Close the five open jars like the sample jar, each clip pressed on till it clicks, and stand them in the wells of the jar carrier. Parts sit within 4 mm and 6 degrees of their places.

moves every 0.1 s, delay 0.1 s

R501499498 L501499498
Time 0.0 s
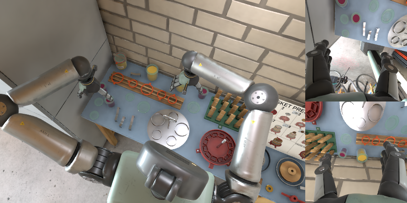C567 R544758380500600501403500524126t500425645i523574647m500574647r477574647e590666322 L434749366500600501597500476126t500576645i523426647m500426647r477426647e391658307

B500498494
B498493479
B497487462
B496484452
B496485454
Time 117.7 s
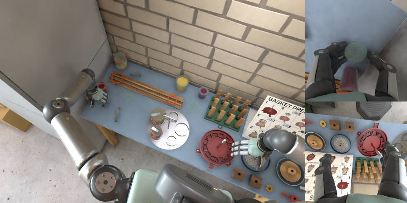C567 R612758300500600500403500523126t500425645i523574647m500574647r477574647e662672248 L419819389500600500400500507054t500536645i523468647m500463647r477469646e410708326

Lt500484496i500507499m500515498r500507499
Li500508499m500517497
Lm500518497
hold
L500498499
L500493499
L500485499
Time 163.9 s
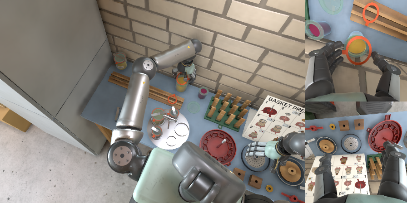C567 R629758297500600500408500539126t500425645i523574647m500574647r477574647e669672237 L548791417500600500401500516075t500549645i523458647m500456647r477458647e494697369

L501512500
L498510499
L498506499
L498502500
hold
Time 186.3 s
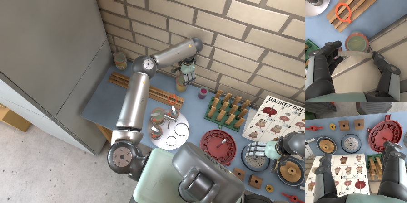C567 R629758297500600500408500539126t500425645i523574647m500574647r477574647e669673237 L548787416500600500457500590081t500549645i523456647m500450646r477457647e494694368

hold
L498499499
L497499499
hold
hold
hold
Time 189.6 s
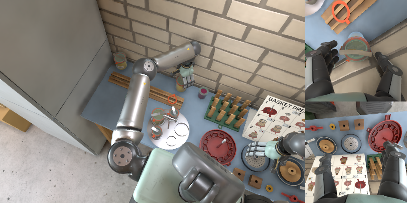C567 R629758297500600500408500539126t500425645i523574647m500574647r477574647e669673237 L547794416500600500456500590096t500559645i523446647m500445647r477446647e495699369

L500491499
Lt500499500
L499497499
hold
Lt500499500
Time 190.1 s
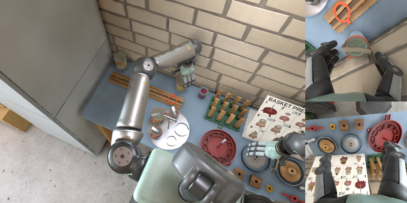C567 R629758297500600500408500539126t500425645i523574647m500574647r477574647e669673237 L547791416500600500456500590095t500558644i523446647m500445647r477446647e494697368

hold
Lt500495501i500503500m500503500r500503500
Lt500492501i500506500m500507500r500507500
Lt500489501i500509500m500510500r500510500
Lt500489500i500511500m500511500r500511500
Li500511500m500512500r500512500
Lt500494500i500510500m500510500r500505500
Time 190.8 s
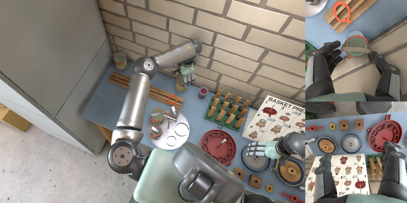C567 R629758297500600500408500539126t500425645i523574647m500574647r477574647e669673237 L547791416500600500456500590074t500547645i523456647m500455647r477456647e495697368

Lt500495500i500505500m500505500r500505500
Lt500494500i500504500m500504500r500503500
Lt500499500i500504500m500504500r500504500
Lt500486498i500510499m500510499r500511499
Lt500498500i500501500m500501500r500501500
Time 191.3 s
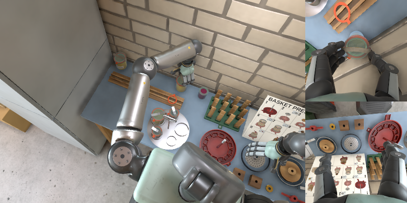C567 R629758297500600500408500539126t500425645i523574647m500574647r477574647e669673237 L547791416500600500456500590059t500541645i523464647m500464647r477464647e495697368

Lt500495500i500501500m500501500r500502500
L499502499t500502500i500496500m500496500r500496500
L499507499500499500500t500501500i500497500m500497500
L499510499
L499510499
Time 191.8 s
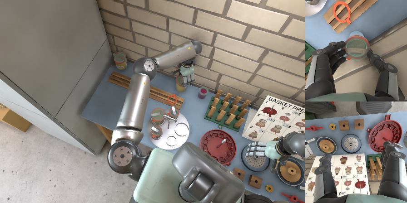C567 R629758297500600500408500539126t500425645i523574647m500574647r477574647e669673237 L547792416500600500456500590054t500537645i523465647m500465646r477465646e495697368

L499514499
L498516499t500501501m500498501
L498516499
Lm500497502
Lt500502501
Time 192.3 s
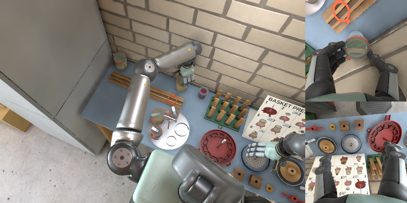C567 R629758296500600500408500539126t500425645i523574647m500574647r477574647e669673237 L547793416500600501455499590054t500537644i523464647m500465645r477464646e496698368

hold
Lt500502502m500497503
L498512499t500506502i500496500m500493503r500496500
L498506500t500511502i500493500m500488503r500493500
L498501500t500516501i500490500m500482502r500490500
L499498500t500523500i500489500m500475500r500489500
L499496498t500523499i500488500m500472498r500488500
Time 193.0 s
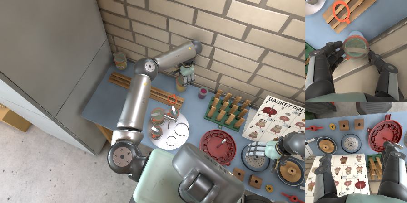C567 R629758297500600500408500539126t500425645i523574647m500574647r477574647e669673237 L547792417500600500456500590068t500545646i523457647m500459648r477457646e496698368

L498495498t500517498i500489500m500474496r500489500
L498495499t500512498m500492498
Lm500505500
Lt500504498m500510501
L499501500t500502499m500508501
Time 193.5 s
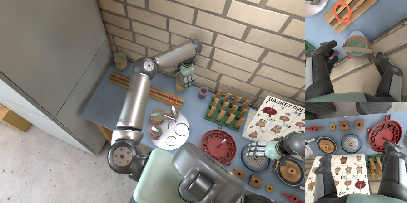C567 R629758297500600500408500539126t500425645i523574647m500574647r477574647e669673236 L547791416500600500456500590107t500563645i523445647m500438646r477445647e495697368

L499503500t500500499
L499506500t500499500
L499509500t500498500
L499511500t500497500
L498511500t500497500
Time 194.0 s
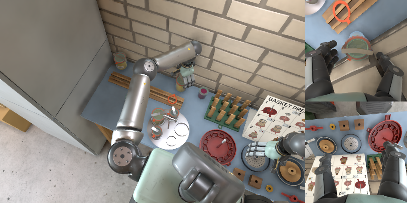C567 R629758297500600500408500539126t500425645i523574647m500574647r477574647e669673237 L547794416500600500455500589101t500562644i523445647m500443646r477445647e495698368

L498512500t500497500
L499511500t500497501
L499508499t500497501
L499505499
Lt500498501
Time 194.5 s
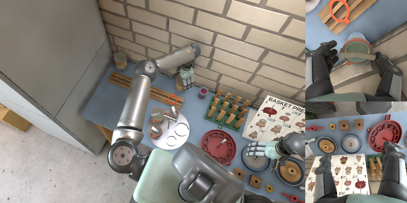C567 R629758297500600500408500539126t500425645i523574647m500574647r477574647e669673237 L547799416500600500455499589097t500558645i523445647m500444646r477445647e496702369

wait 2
Lt500497500i500503500m500504500r500504500
Lt500494500i500506500m500508500r500507500
Lt500491500i500510500m500511500r500510500
Lt500490500i500511500m500512500r500511500
L499500499t500503500i500512500m500512500r500511500
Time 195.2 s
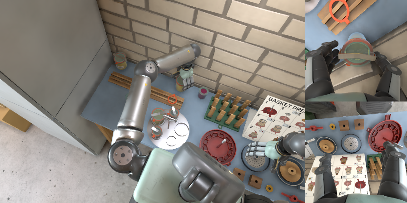C567 R629758297500600500408500539126t500425645i523574647m500574647r477574647e669673237 L547799416500600500456500590085t500553645i523450647m500450646r477450647e496702369

Lt500501500i500499500m500501500r500499500
Lt500494500i500498500m500503500r500499500
Lt500486500i500499500m500504500r500501500
Lt500486500i500503500m500505500
Lt500484500i500508500m500511500r500508500
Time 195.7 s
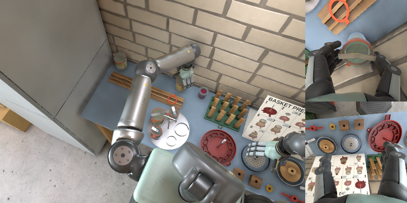C567 R629758297500600500408500539126t500425645i523574647m500574647r477574647e669673237 L547800417500600500456500590082t500552645i523455647m500453646r477456647e496702369

Lt500485499m500514499r500507499
Li500506499
L499498498m500515499
L499496498t500485499m500515500r500503500
L499492499
L499487499
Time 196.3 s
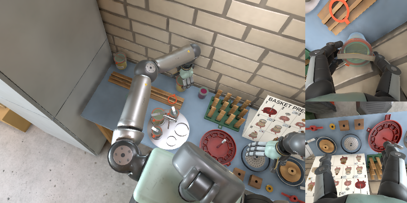C567 R629758297500600500408500539126t500425645i523574647m500574647r477574647e669673237 L547799416500600500456500590080t500550645i523460646m500452646r477461646e496702369

L499484499
L498485499
L498487499
L499492499
hold
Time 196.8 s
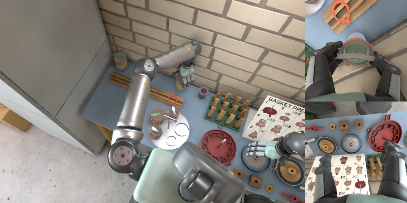C567 R629758297500600500408500539126t500425645i523574647m500574647r477574647e669673236 L547794416500600500456500590080t500550645i523460646m500452647r477461646e495699369

hold
L499490499
L499483497
L501481486500501500500e496486499
L504483472500502500500
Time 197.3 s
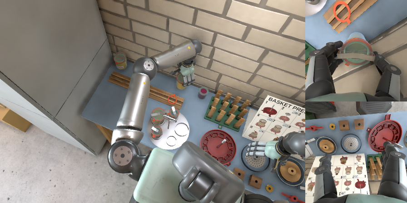C567 R629758297500600500408500539126t500425645i523574647m500574647r477574647e669673236 L547791416500600500456500590080t500550645i523460646m500452647r477461646e494697368

L507487459500503500500e489486500
L509491452500504500500e492485499
L510495447499506500500e495490499
L510497447499506500500e498495499
L510498447499506500500e501496499
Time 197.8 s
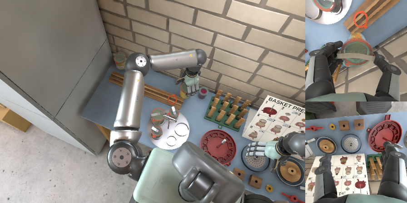C567 R629758297500600500408500539126t500425645i523574647m500574647r477574647e669673237 L552786395500600500462500592080t500550645i523460646m500452647r477461646e488689368

L509497448499507500500
L505498447500507500500e506493498
L500500446500507500500e505489497
L491501448499506500500e500492498
L482502453499505500500e494499500
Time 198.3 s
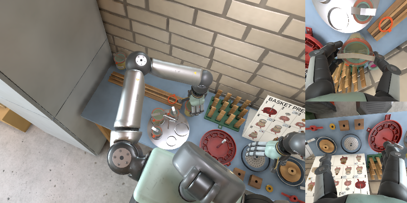C567 R629758297500600500408500539126t500425645i523574647m500574647r477574647e669673237 L557786370500600501472499596080t500550645i523460646m500452647r477461646e489686367

L476503461499504500500e489502502
L474503471499503500500e487503502
L478502480500502500500e488502502
L484502487500502500500e491502501
L491499494e495500500
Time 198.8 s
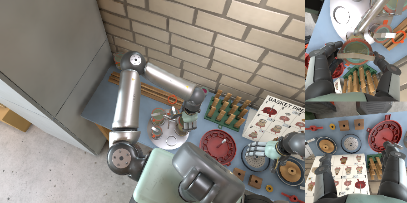C567 R629758297500600500408500539126t500425645i523574647m500574647r477574647e669673237 L548789349500600500480500598080t500550645i523460646m500452647r477461646e484686368

Le497498500
L499497499
hold
L500499499
L500502499
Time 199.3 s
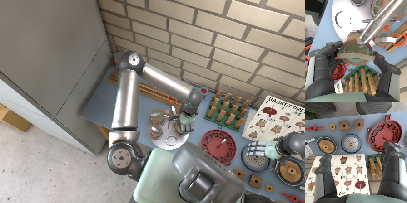C567 R629758297500600500408500539126t500425645i523574647m500574647r477574647e669673237 L545790346500600500481500598080t500550645i523460646m500452647r477461646e483686368

L500506499
L500509499
L499511499
L498511499
L499509499
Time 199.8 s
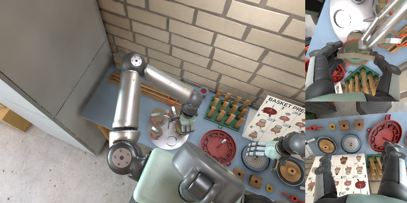C567 R629758297500600500408500539126t500425645i523574647m500574647r477574647e669673237 L546795346499600500481500598080t500550645i523460646m500452647r477461646e484690368

L499506499
L499503499
L499500500
hold
hold
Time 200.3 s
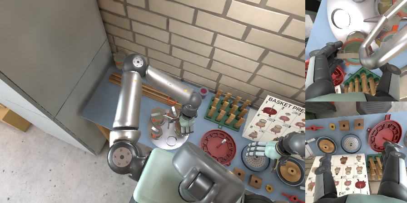C567 R629758297500600500408500539126t500425645i523574647m500574647r477574647e669673237 L545799346499600500481500598080t500550645i523460646m500452647r477461646e485692369

Rt500503500i500497500m500497500r500497500 L499500499t500493500i500502500m500508500r500502500
Rt500507500i500493500m500493500r500493500 Lt500499500i500500501m500500501r500500501
Rt500510500i500490500m500490500r500490500 Lt500501500i500499500m500499500r500499500
Rt500511500i500490500m500490500r500490500 Li500499500m500499500r500499500
Rt500509500i500490500m500490500r500490500 Lt500501500i500499500m500499500r500499500
Rt500507500i500489500m500489500r500489500 Lt500501500i500498500m500499500r500498500
Rt500506499i500489499m500489499r500489499 Lt500505500i500495500m500495500r500495500
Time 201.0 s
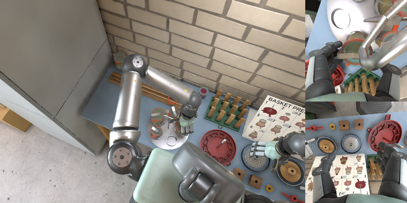C567 R629758297500600500408500539106t500437646i523561647m500561647r477561647e669673237 L546799346500600500481500598084t500552645i523458647m500450647r477460647e485693369

Rt500506499i500491499m500491499r500491499 Lt500508500i500488500m500492500r500488500
Rt500507500i500496500m500496500r500496500 Lt500507500m500493500r500487500
Rt500508499i500497500m500497500r500497500 Lt500503500m500497500
Rt500501500i500496500m500496500r500496500 Lt500499500
Rt500515500i500489500m500489500r500489500 Lm500502500
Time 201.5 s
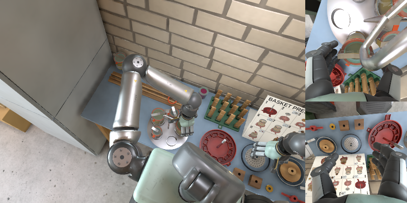C567 R629758297500600500408500539086t500445645i523550646m500550646r477550646e669673237 L546799346499600500481500598098t500559645i523447647m500443647r477447647e485693369

Rt500499500i500500501m500500501r500500501 Li500499500
Rt500502499i500503500m500503500r500503500
Rt500498499i500505500m500505500r500505500
hold
hold
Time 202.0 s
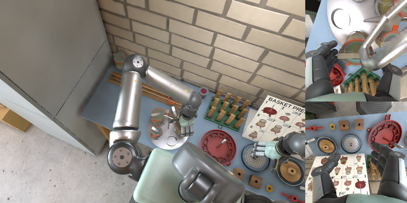C567 R629758297500600500408500539080t500450645i523548647m500548647r477548647e669673237 L546799346499600500481500598094t500557645i523446647m500445647r477446647e485693369

hold
L499496499
L499490499
L494483501
L486478502
L476475503e472481497
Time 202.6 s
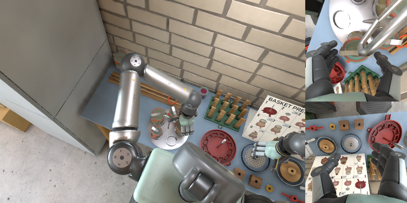C567 R629758297500600500408500539080t500450645i523548647m500548647r477548647e669673237 L544794346500600500481500598094t500557645i523446647m500445647r477446647e483690369

L467473505
L460474506
L457475507
L457475507
L457475507e448488482
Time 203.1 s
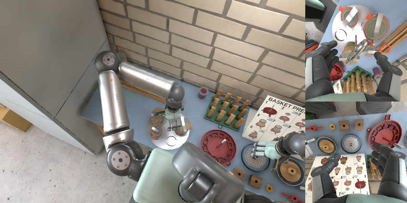C567 R629758297500600500408500539080t500450645i523548647m500548647r477548647e669673237 L525780349500600500481500598094t500557645i523446647m500445647r477446647e461682365

L457476507e450485477
L457476507e451489474
L461478505e456496475
L466481505e464497477
L473485504e474497481
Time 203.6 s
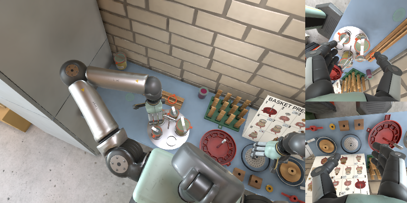C567 R628758297500600500408500539080t500450645i523548647m500548647r477548647e669673237 L503767352501600500481500598094t500557645i523446647m500445647r477446647e434677351

L482489503e483498487
L489493501
L495497500
L499499499500500500500
hold
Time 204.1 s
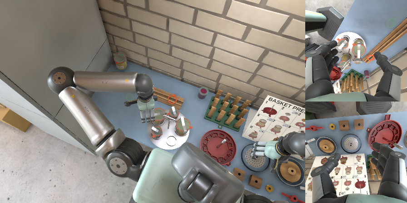C567 R629758297500600500408500539080t500450645i523548647m500548647r477548647e669673237 L495764353500600500481500598094t500557645i523446647m500445647r477446647e425677344

hold
hold
hold
L500499500
hold
L500499499
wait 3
B499502506
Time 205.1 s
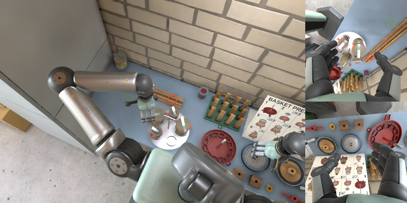C567 R629758297500600500408500539080t500450645i523548647m500548647r477548647e669673237 L496763354500600500481500598094t500557645i523446647m500445647r477446647e425677344

B497506516
B494510528
B492514538
B490518549
B488521558
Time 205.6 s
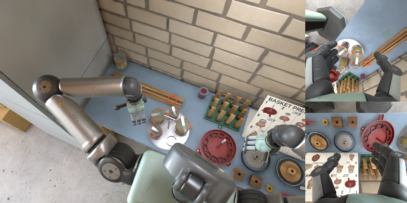C567 R618758305500600500405500530080t500450645i523548647m500548647r477548647e665673247 L480763349500600500472500596094t500557645i523446647m500445647r477446647e413677335

B486523565
B484524570
B483526575
B483527578
B483527579
